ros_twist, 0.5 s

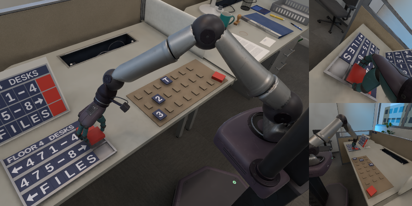R 392 538 53, 0 0 -100, -23 97 0, 57, tips 16 9 124, 24 82 125, 6 82 125, -10 43 56, -22 42 51. Base. Camera -141 657 794, 56 -41 -72, -49 -86 10

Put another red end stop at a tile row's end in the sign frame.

twist: {linear: {x: 0.000, y: 0.001, z: -0.004}, angular: {x: 0.00, y: 0.00, z: 0.00}}
gripper: {position: 0.042}
thumb: {thumb_x: -0.003, thumb_y: 0.000, thumb_z: 0.000}
index: {index_x: 0.000, index_y: 0.000, index_z: 0.000}
middle: {middle_x: 0.000, middle_y: 0.000, middle_z: 0.000}
ring: {ring_x: 0.000, ring_y: 0.000, ring_z: 0.000}
little: {little_x: 0.000, little_y: 0.000, little_z: 0.000}
cmd_vel: {linear: {x: 0.000, y: 0.000}, angular: {z: 0.000}}
